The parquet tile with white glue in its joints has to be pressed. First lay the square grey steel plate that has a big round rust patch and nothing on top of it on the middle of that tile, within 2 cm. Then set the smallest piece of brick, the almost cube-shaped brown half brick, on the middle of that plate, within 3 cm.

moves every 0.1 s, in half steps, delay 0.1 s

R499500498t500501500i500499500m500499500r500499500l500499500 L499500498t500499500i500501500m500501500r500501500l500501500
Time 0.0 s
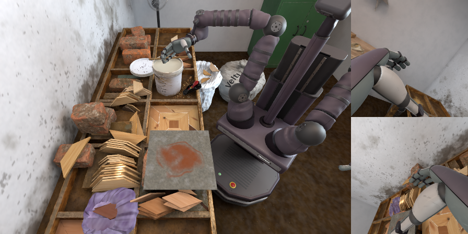C551 R500624446489513402402512513114t515476637i521609641m504609641r487610636l472611618e616599469 L631623292410515458464528589114t515524637i521391641m504391641r487390636l472389618e708623419

R493494488508500504500t500511502i500488500m500488500r500488500l501490503 L487508500498506494500t500489502i500512500m500512500r500512500l501510503
R481484469519500508500t500512502l501488502 L468520502494516487500t500488502l500512502
R470472453531500513500t500516501i500489500m500488500r500488500l500486501 L450532505491524476500t500484501i500511500m500512500r500512500l500514501
R462466440538500518500t500514500i500488500m500488500r500488500l500489500 L435540506488532469500t500487500i500512500m500512500r500512500l500511500
R460464435542500520500t500512500i500488500m500488500r500488500l500489500 L429544508486534467500t500488500i500512500m500512500r500512500l500512500
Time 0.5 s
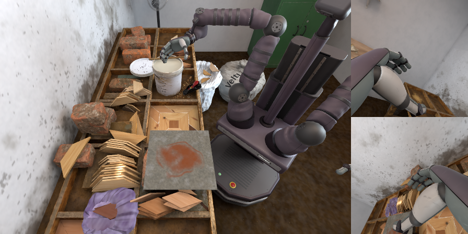C551 R498622442488522403401507514088t515492640i521595641m504595641r487596636l473595621e616598467 L626626293409520465473533590088t515508640i521405641m504405641r488404636l472405621e712624415

R459462433543502522500t500512500i500488500m500488500r500488500l500488500 L426546511485536466500t500488500i500512500m500512500r500512500l500512500
R459464430545502520500t500511500i500488500m500488500r500488500l500489500 L426546511485536466500t500489500i500512500m500512500r500512500l500511500
R459464430546502522500t500509500i500488500m500488500r500488500l500490500 L426546511487538464500t500490500i500512500m500512500r500512500l500505500
R460464432546502522500t500502500i500498499m500500499r500496500l500498500 L424544510487538464500t500498500i500502499m500500499r500504500l500502500
R459464433545500520500t501515498i500493498m500498498r500497500l500498500 L422544511485538466500t501485499i500507499m500502499r500503500l500503500
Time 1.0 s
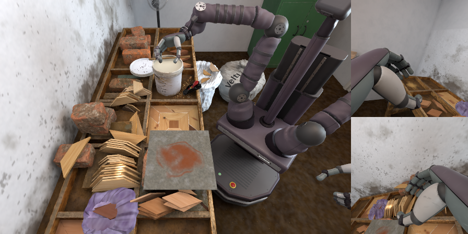C551 R489616429482550415402487513051t515510640i521575640m504576640r488575636l473577621e613595460 L611637296410541486507545589051t515490640i521425640m504424640r488425636l473421621e719619396

R462464433545500520500t500498500i500497500m500497500r500498500l500499500 L423544513484538467500t500502500i500503500m500503500r500502500l500504500
R462466433545500520500t499498500m500496501l500498500 L424542517482540471500t500502500m500504501
R462468433543502522500t499496501m500501501 L425540519481540474500t500501500i500503500m500501500
R460466432543502522500t501517498i500491498m500497499 L428540522480542478500t501480497i499511498m500504499
R462468430543500522500t500499500i500499500m500499500e480488437 L429538524478544482500t500495499i500503499m500503499
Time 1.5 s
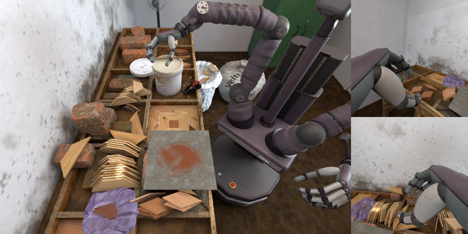C551 R482611418475568431404473508046t515512640i521572640m504575640r488573636l473576621e611593453 L598645300417556502536550579043t515486639i521430640m504427640r488427636l473424621e719614381

R462466430546500522500t500496500i500503500m500498500e477488434 L432534527477546485500t499507501i500495501m500500501
R461468429545500520500i500506501 L434532530478546489500m500498501
R459468430545502520500t500497500 L437528530478546492500
R462470433542500520500 L440526533476546496500
R467474440536500520500 L442526534476546499500
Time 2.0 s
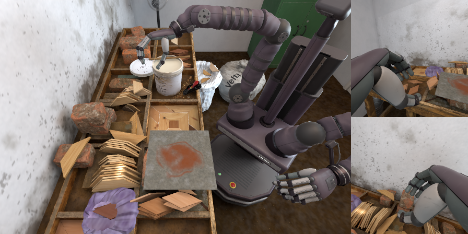C551 R474606406464581454409459498046t515512639i521573640m504572640r488573636l473576621e606591441 L586652306426565517561556556046t515488640i521428641m504427641r488427636l473424621e719614358

R474480454527500514500 L444524535476548502500e477522388
L445526537477548503500e471526387
R493494488 L445526537475546507500
L446530538476544512500
L448532537477542519500
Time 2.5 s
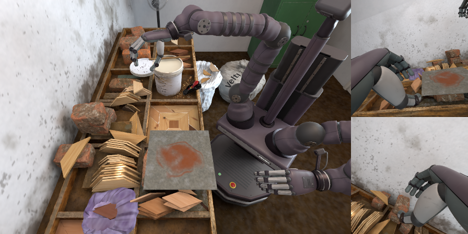C551 R469603400458584466412453491046t515511639i521573640m504572640r488573636l473576621e603590433 L574658314432567529573565522046t515488640i521428641m504427641r488427636l473424621e714621332

L450536537479542522500
L452538536480540526500
L455540536481538531500
L458542537482534535500
L459544535483534537500
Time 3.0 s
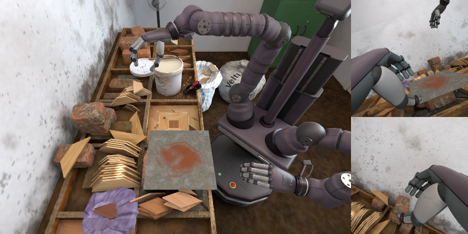C551 R470603399458584466412453491046t515511639i521573640m504572640r488573636l473576621e603590433 L565665320430560538563578494046t515488640i521428641m504427641r488427636l473424621e708641307

L458552534485532538500
L455566534486530540500
L453584528493524539500
L453602525500516536500e439684449
L459604520507508528500e443656471
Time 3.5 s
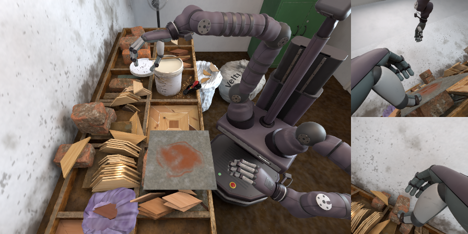C551 R469603399458584466412453491046t515511639i521573640m504572640r488573636l473576621e603590433 L557677326424544548538590478046t515488640i521428641m504427641r488427636l473424621e697673291

L468592515506504521500e457614485
L480566511506502513500e474568493
L489536506
L495516504
hold
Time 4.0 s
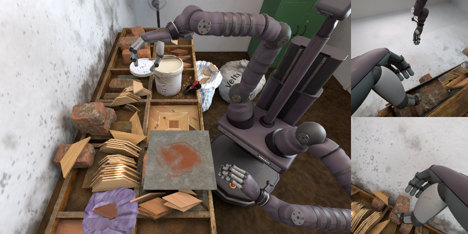C551 R469603399458584466412453491046t515511639i521573640m504572640r488573636l473576621e603590433 L552689328421534551529594481046t515488640i521428641m504427641r488427636l473424621e691689289

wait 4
R501498504
R502496506 L503496503
hold
hold
R501498504
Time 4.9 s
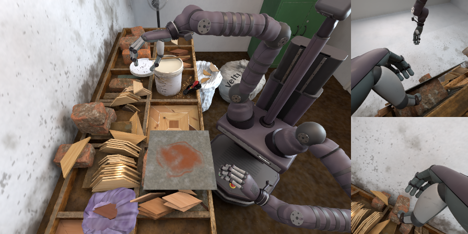C551 R470603400458584466412453491046t515511639i521573640m504572640r488573636l473576621e603590433 L552689328421534551529594481046t515488640i521428641m504427641r488427636l473424621e691688289

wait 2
L484498505t500494500i500505500m500505500r500505500l500505500e481496492
L466498509e462488485
L450498515t500494500i500505500m500505500r500505500l500505500e450490479
L443498515t500495500i500505500m500505500r500505500l500505500
L441498516t500496500i500505500m500505500r500505500l500505500
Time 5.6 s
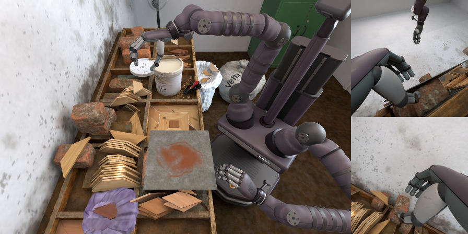C551 R469602400458584466412453491046t515511639i521573640m504572640r488573636l473576621e603590433 L547689329421535551529594481034t515482640i521433641m504433641r488433636l473430621e685687287

L441500516t500496500i500505500m500505500r500505500l500505500
L446498515t500495500i500505500m500505500r500505500l500505500
L452498513t500495500i500505500m500505500r500505500l500505500
L466498509t500495500i500505500m500505500r500505500l500505500
Lt500495500i500505500m500505500r500505500l500505500
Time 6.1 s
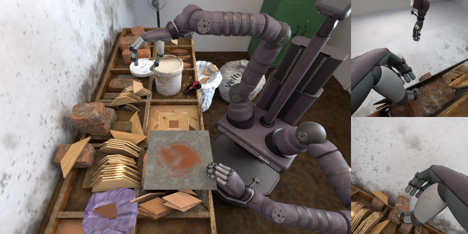C551 R469602400458584466412453491046t515511639i521573640m504572640r488573636l473576621e603590433 L537689332421534551529594481020t515476640i521441641m504441641r488440636l473438621e676689284

Lt500494500i500505500m500505500r500505500l500505500
Lt500494500i500506500m500505500r500505500l500505500
Lt500494500i500506500m500505500r500505500l500506500
Lt500500499i500506500m500505500r500505500l500506500
Li500505500m500505500r500505500l500505500
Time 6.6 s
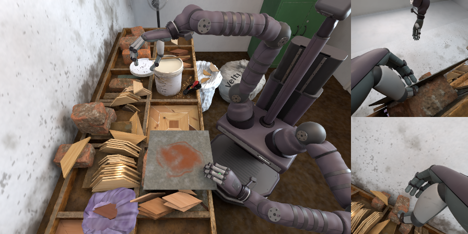C551 R469602400458584466412453491046t515511639i521573640m504572640r488573636l473576621e603590433 L535689332421534551529594481005t515469641i521450641m504449641r488448636l473446621e674689284

Lt500492498i500502499m500501499r500506500l500505500
Lt502478493i499507495m500502497
Lt504465486i498514491m500506495
Lt505459480i498518489m500508495r502507496
Lt505460481i498517491r502508496
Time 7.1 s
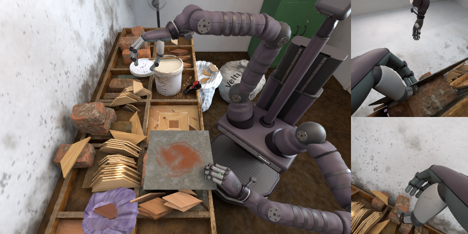C551 R469603400458584466412453491046t515511639i521573640m504572640r488573636l473576621e603590433 L535689332421534551529594481000t515467639i520455639m504453639r487454637l472453621e674689284

Li499516491
Lr501507496
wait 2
Lt502479492i500508496m501504498r501504498
Lt500501500i501500500m500501500r501500500
Lt500502500i500498500m500498500r500498500l500498500
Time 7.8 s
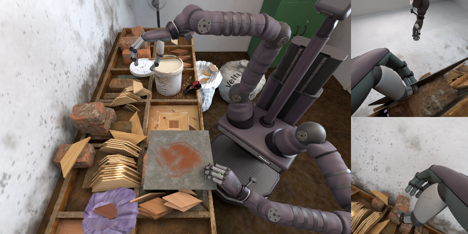C551 R469602400458584466412453491046t515511639i521573640m504572640r488573636l473576621e603590433 L535689332421534551528594481000t515468640i521455639m504453639r487454636l472453621e673690284

Lt500503500i500496500m499495500r500495500l500495500
Lt500508500i499488501m500488501r500487500l501489500
Lt501521499i500478502m500478502r500481500l500478500
Li500479501m501483501r500479500l500482500
Lt500511499m500488500
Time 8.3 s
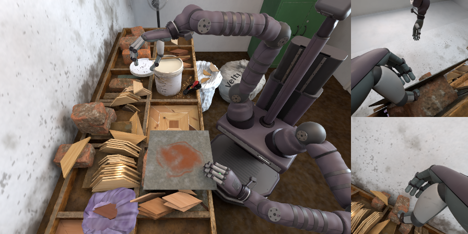C551 R469602400458584466412453491046t515511639i521573640m504572640r488573636l473576621e603590433 L535689332421534551529594481033t515484640i520437640m503435640r487437636l473435621e673689284

Lt500502500i501495500m500496500l500492500
Lt500499500
hold
Li500499500m500499500
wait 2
L513498500
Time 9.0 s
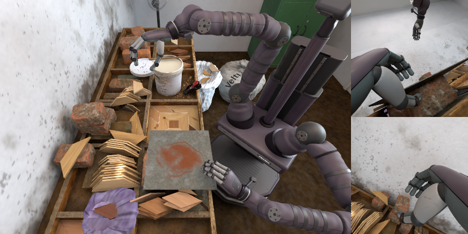C551 R469603400458584466412453491046t515511639i521573640m504572640r488573636l473576621e603590433 L535689332421534551529594481047t515489639i521428640m504427640r487427636l473424621e674689284

L536498494
L560498488
L576498483
L583494479
L585486475e587470525
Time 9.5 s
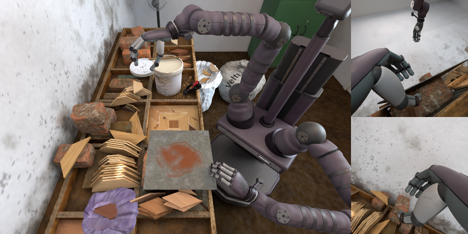C551 R470602400458584466412453491046t515511639i521573640m504572640r488573636l473576621e603590433 L543689330421534551529594481047t515489639i521428640m504427640r487427636l473424621e681688286

L587468468500500500500e589454528
L590446458
L591428450
L591420444
L584424448
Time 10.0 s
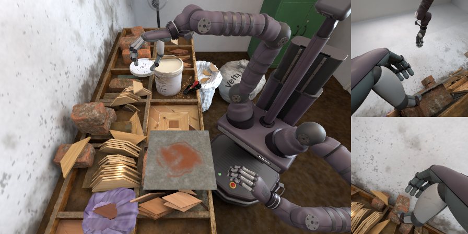C551 R470602400458584466412453491046t515511639i521573640m504572640r488573636l473576621e603590433 L562679321421534550529594481047t515489639i521428640m504427640r487427636l473424621e701677293

L570434456
L549452471
L529472485
hold
L504494499
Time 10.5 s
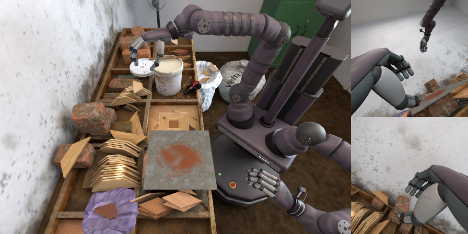C551 R470602400458584466412453491046t515511639i521573640m504572640r488573636l473576621e603590433 L572671315421535551529594481047t515489639i521428640m504427640r487427636l473424621e708671298

hold
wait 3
L503496500
L507490497498498501500e508486507
L514482492496496501500
L520476484493492503500
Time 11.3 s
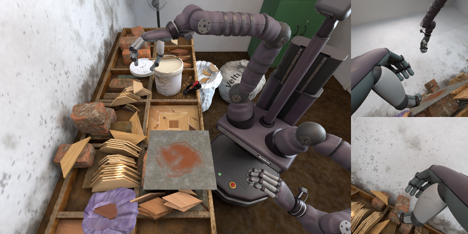C551 R470602400458584466412453491046t515511639i521573640m504572640r488573636l473576621e603590433 L572670315421534550529594481047t515489639i521428640m504427640r487427636l473424621e710669299

L528468480490490503500
L534462475488488504500e535462534
L541454475485486504500e538452541
L546448474483486504500e542444549
L550442475481484502500e542440556
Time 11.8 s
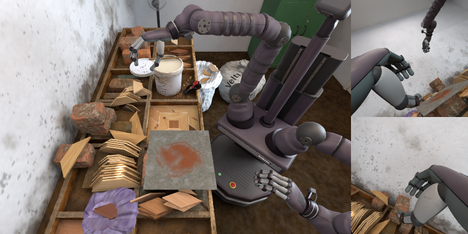C551 R470602400458584466412453491046t515511639i521573640m504572640r488573636l473576621e603590433 L577665310417536543528593477047t515489639i521428640m504427640r487427636l473424621e714664303

L551438480478484502500e543436563
L551434484477484503500e542426571
L552432491476484502500e534420578
L549430497473484499500e529412584
L544432503472486497500e523408589
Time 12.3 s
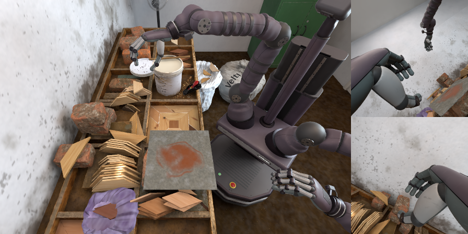C551 R470602400458584466412453491046t515511639i521573640m504572640r488573636l473576621e603590433 L587653305413539529530590467047t515489639i521428640m504427640r487427636l473424621e722651316

L536436512472486494500e514404594
L526442520471488493500e500400595
L515448529471490490500e487396595
L504458533473494489500e474396593
L492468538475496484500e461396588
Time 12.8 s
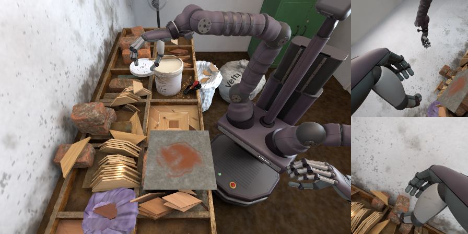C551 R470602400458584466412453491046t515511639i521573640m504572640r488573636l473576621e603590433 L594642306412546512537581454047t515489639i521428640m504427640r487427636l473424621e725633334

L480480539478498482500e447398581
L469492541481500479500e434400574
L459506541485502478500e422404563
L450520540491506479500e409410550
L445532540494508479500e401418536
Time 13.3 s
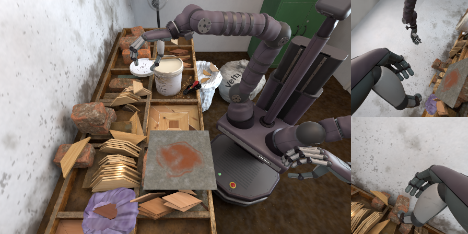C551 R470602400458584466412453491046t515511639i521573640m504572640r488573636l473576621e603590433 L591638312418557503546569444047t515489639i521428640m504427640r487427636l473424621e715613350

L441544535499510480500e395428523
L440552533502510480500e394436508
L440560530509512482500e393446494
L441566529513512484500e394456480
L445570524517512486500e398468466
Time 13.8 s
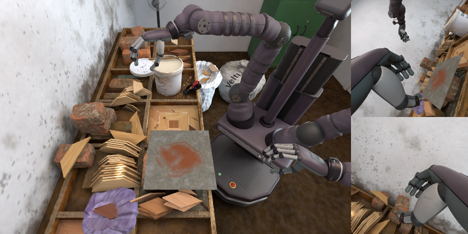C551 R470602400458584466412453491046t515511639i521573640m504572640r488573636l473576621e603590433 L579648320428569508552561440047t515489639i521428640m504427640r487427636l473424621e692597354

L448570521520512489500e404478457
L454568519522510492500e412488448
L458564518525510496500
L461558516527508499500
L466552515528508503500
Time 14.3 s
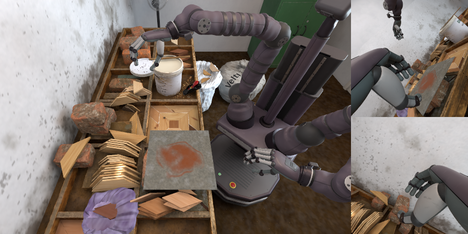C551 R469602400458584466412453491046t515511639i521573640m504572640r488573636l473576621e603590433 L570662325433571523551566445047t515489639i521428640m504427640r487427636l473424621e675595344

L470546511529506505500e449518431
L473538509529504507500e460524432
L478532505529502507500e472528433
L481526502528500509500e477530434
L486518501526500510500e485528440
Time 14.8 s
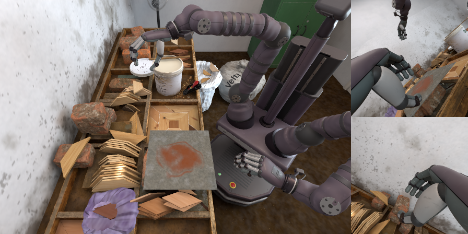C551 R469603400458584466412453491046t515511639i521573640m504572640r488573636l473576621e603590433 L564669327433564536548575455047t515489639i521428640m504427640r487427636l473424621e668598334

L487512500523498512500e489528445
L490508498522498511500e494526451
L492504496519498511500e497526458
L495502497515498509500e498522466
L496500498512498508500
